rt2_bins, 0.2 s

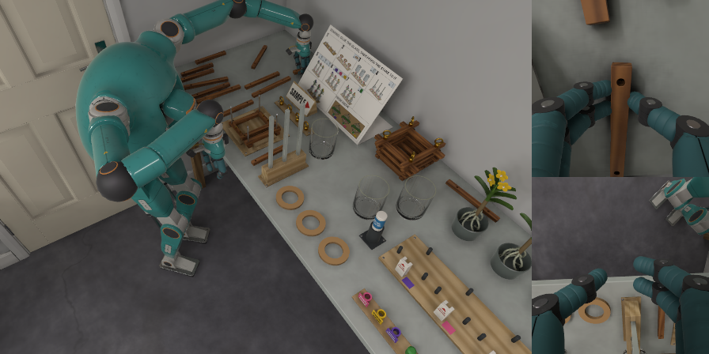R 351 -234 204, -1 -1 -100, -70 71 0, 25, tips 0 -22 146, 12 21 147, -12 20 146. L 494 585 20, -1 1 -100, -62 78 1, 12, tips 0 15 145, 12 -14 146, -12 -14 146. Base. Camera 666 -999 1178, -13 62 -78, 98 21 1

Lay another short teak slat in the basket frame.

0 128 128 128 128 128 128 204 128 128 128 128 128 128 128 128 128 128 128 149 128 128 128 255 128 128 128 128 128 128 128 128 128 128 128 128
